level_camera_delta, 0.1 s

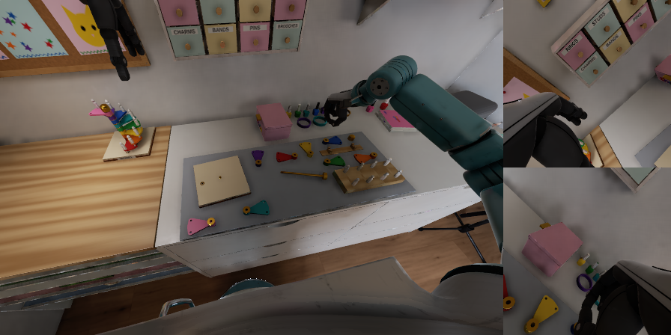R 267 368 483, 0 100 0, -20 0 98, 0, tips 17 39 106, 20 51 107, 6 44 68. L -231 129 363, 0 100 0, 21 0 -98, 96, tips 15 12 123, 21 -106 124, 4 -106 125. Base. Head -12 52. Camera 537, 0 79 62, 100 0 0

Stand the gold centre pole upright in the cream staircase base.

R484497488500502500501t500498500i499504500m500500502 B500500500 E500500
